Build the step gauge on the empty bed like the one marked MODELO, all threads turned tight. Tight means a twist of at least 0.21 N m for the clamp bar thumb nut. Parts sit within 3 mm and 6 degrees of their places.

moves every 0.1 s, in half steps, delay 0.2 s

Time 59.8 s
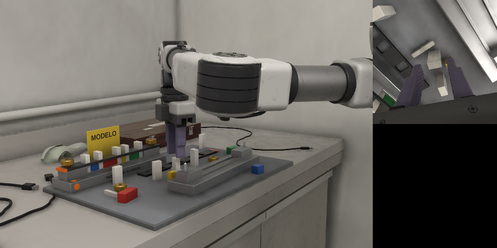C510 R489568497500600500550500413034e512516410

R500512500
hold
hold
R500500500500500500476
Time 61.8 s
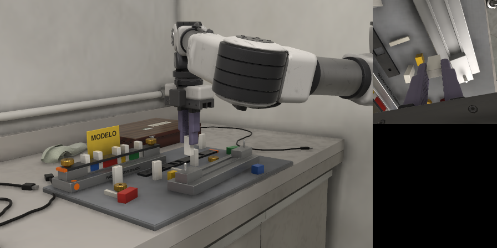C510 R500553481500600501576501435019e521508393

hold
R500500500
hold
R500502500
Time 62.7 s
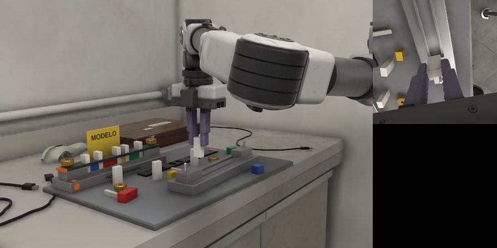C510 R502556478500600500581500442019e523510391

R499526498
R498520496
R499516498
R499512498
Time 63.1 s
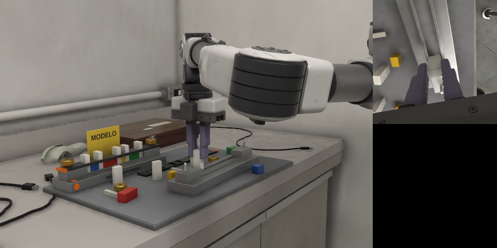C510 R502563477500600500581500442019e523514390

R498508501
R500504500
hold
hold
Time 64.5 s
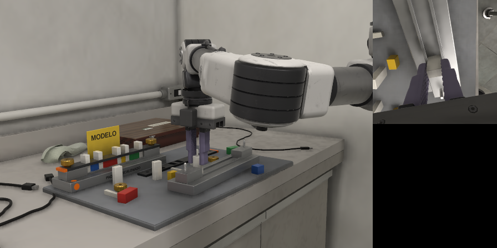C510 R502565477500600500581500442023e523515390

R500494500
R500476500
R502462508500502500500
R511460526500504500500
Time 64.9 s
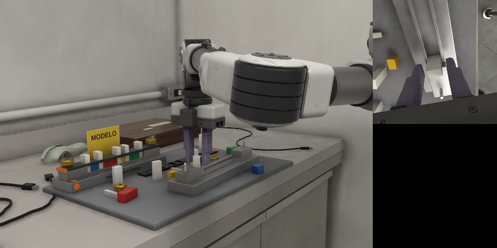C510 R502564477500600500581500442032e523514390

R520466553500506500503
R533478586500510500500e457478574
R542492609500514500500e451476597
R545504618500514500500e452488608
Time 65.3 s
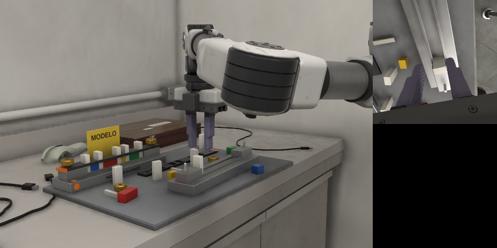C510 R505556485500600500579500439032e517510400

R546508620500514500500e458492616
R548514619500514500500e467498623
R548518619502514499500e475504618
R546522620502514499500e484508618
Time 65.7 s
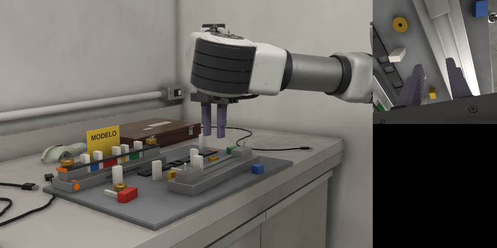C510 R515556511500600499572499431032e508507426

R543528615502514499500e494510620
R541532607503514501500e502512609
R534534588501512502500
R521534559
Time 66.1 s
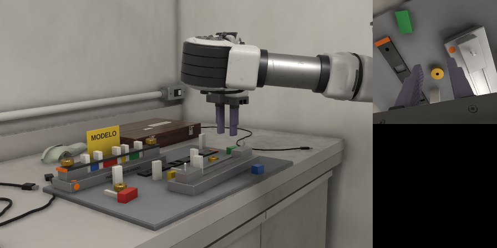C510 R525562537501600499564499423035e506509452

R509528531502502499500
R504514512502502499500
hold
hold
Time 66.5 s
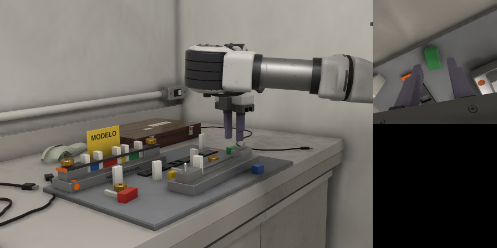C510 R529568548500600500561499421035e507512461

R496510500
R493520499500502500500
R495526498500504500500
R497526499
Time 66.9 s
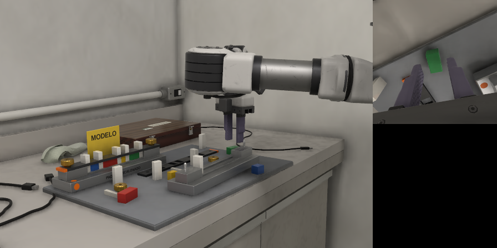C510 R528570548500600500560500420035e507513461

R500522500
R500518500
R500510500
hold
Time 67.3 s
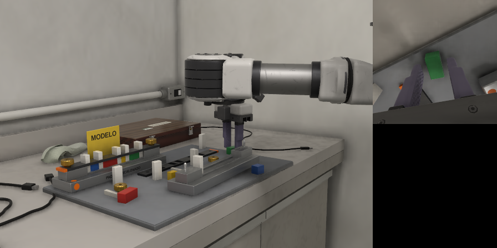C510 R528575548500600500559500419035e507516460

hold
R500500500500500500475
hold
hold
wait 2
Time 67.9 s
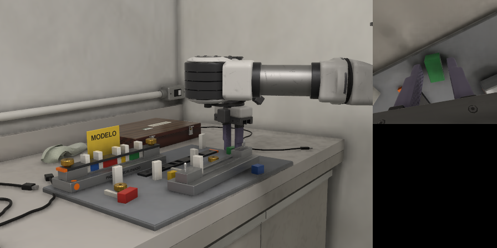C510 R528576548500600500559500419030e507517460

hold
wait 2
R497486495500498500500
R493470481e497480481
R484462452500494500500e493472447
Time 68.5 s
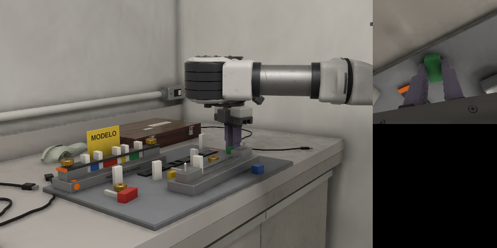C510 R528576548500600500559500419019e507516460

R474462423500490500500e492478419
R465464401500486500500e495484395
R460464388500484500500e503482384
R459468381500484500500e512488379
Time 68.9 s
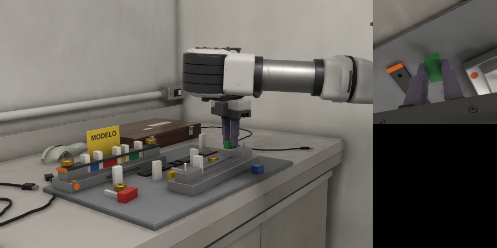C510 R524568536500600500564500423019e506511444

R459470381498484501500e520490377
R458472380497484499500e530490379
R459474381497484499500e538494381
R460478388500484500500e544496394
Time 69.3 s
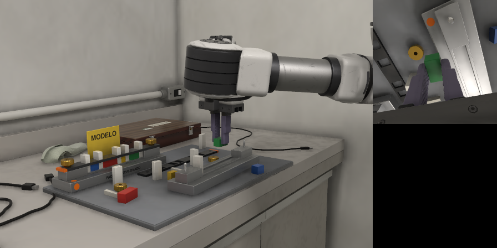C510 R515561510500600500573501431019e510509417

R466484398500486500500e546498406
R474494423497490499500
R482500451497494499500
R491502478
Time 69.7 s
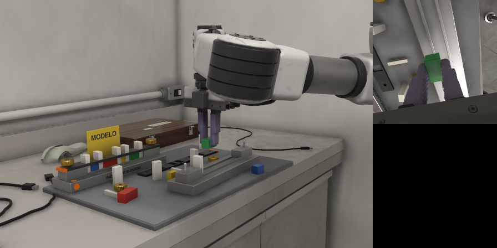C510 R507557487500600501580500440019e519509396

hold
R499500498
hold
R500502500
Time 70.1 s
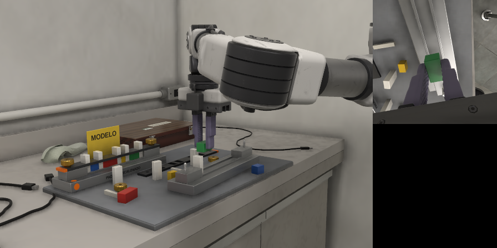C510 R505557482500600500581500441019e520509394

R500510500
R500522500
R500532500
R500536500
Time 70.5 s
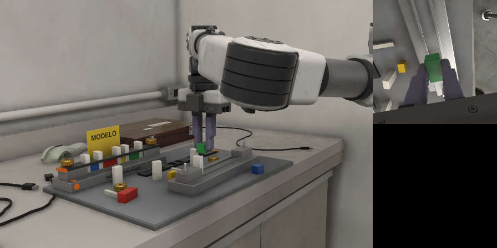C510 R505559482500600500581500441019e520511394

R498532501
R499526498e502510495
R499520498e504504494
R499516498
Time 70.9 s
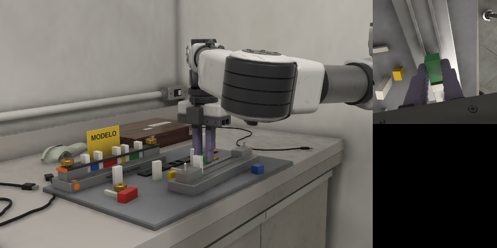C510 R505566482500600500581500441019e520515393

R497512499
R497506499
R500504500
hold
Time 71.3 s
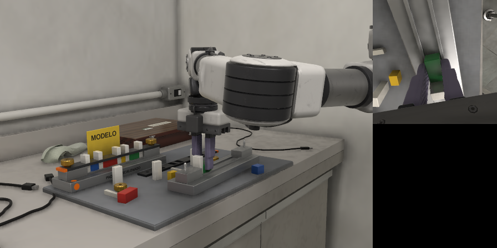C510 R505570482500600500581499441019e521516393

hold
hold
R499500498501500502513
hold
R500500500500500500500
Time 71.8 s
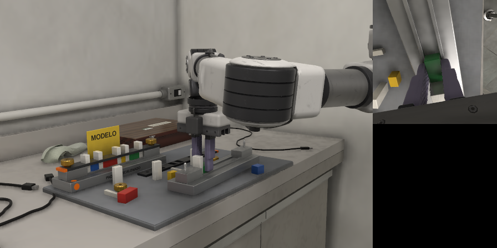C510 R505570482500600500581500441019e521516393

hold
hold
hold
R500490500
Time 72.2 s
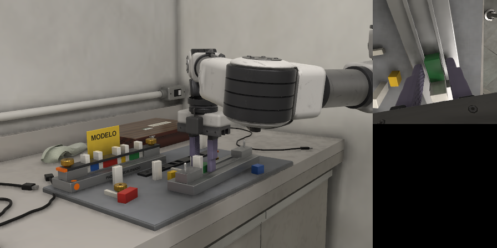C510 R505570482500600500581500441032e521516393

R500472500
R499460512500502500500
R497460533500506500500
R493470564500510500500
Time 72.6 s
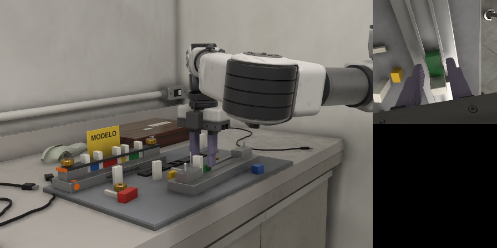C510 R505565483500600500581500441032e520514394

R489480600500516500500e453484592
R485490620500520500500e451484615
R486500622500522500500e459492618
R489510600502518499500e472504595
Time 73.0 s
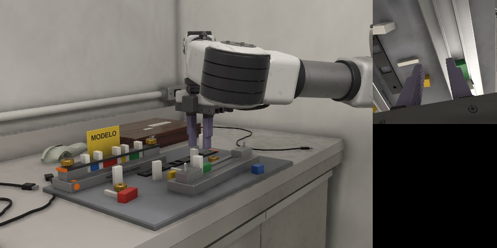C510 R502560502500600500573500432032e511510413

R493516569503512501500e485504566
R495514539501506502500e492506538
hold
hold
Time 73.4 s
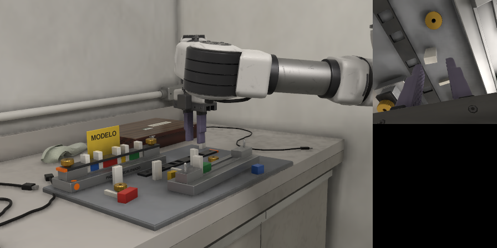C510 R501562518500600500566500425032e507511429

R499500498
hold
R500506500
R499518498500504500500
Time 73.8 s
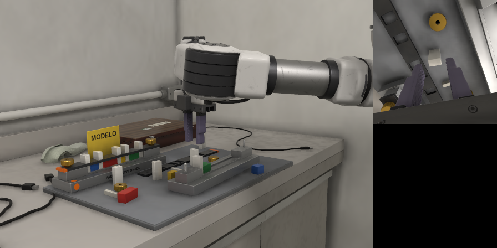C510 R500563518500600500566500425032e507511429

R497526499
R497532499
R500530500
R500524500
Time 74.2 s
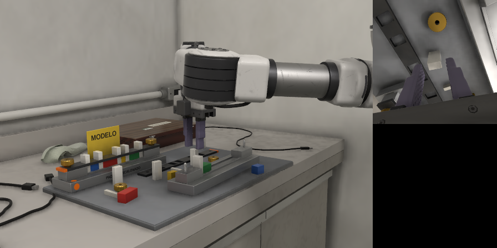C510 R500568518500600500565500424032e507514429

R500514500
hold
hold
R500500500500500500478
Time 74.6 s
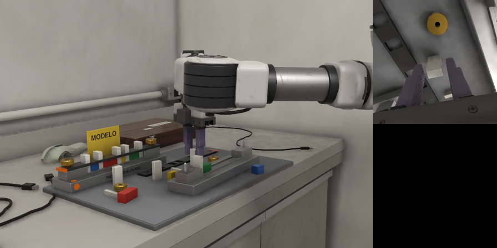C510 R500571518500600500565500424032e507516428

hold
hold
hold
hold
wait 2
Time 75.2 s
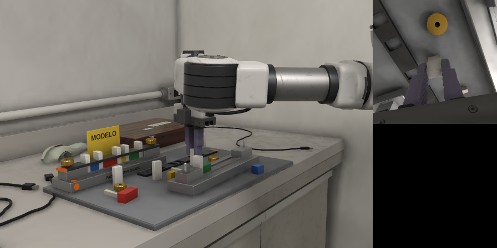C510 R500571518500600500565500424019e507516428

hold
R500486496
R503472487500498500500e503480485
R510462463500492500500e509474464
R516458440500486500500e515480441
R521460419500482500500e523482418
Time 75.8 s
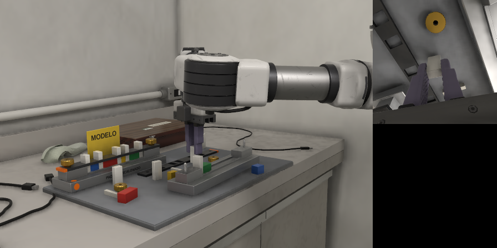C510 R501567516500600500566500425019e508513425

R525464408499480498500e530482415
R525472408499480498500e536488412
R523482418499482498500e537490423
R516494440499488498500e528500445
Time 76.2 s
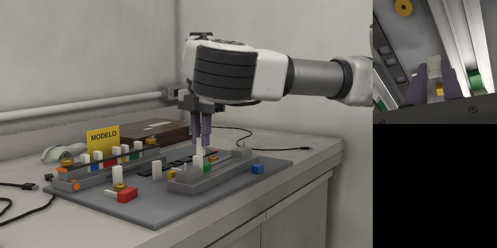C510 R505559498500600500576501435019e514509406

R510502463499492498500e518502466
R505504484e508504485
Re503500496
hold
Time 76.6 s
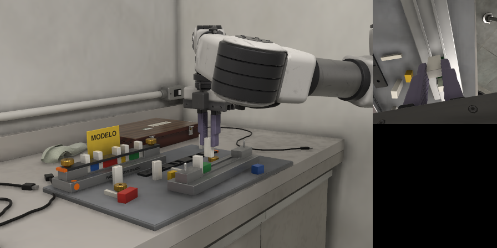C510 R509558487500600500581500442019e518509398

hold
R497508499
R497516499
R499520498
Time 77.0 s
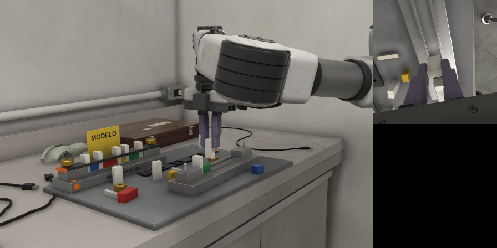C510 R509558487501600500581500442019e518509398

R499522498
R498520496
R498516496
R499512498
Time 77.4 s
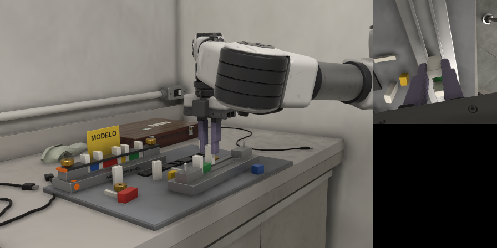C510 R508563487501600500581500441019e519512397

R497510499499498503500
hold
R499502498
hold
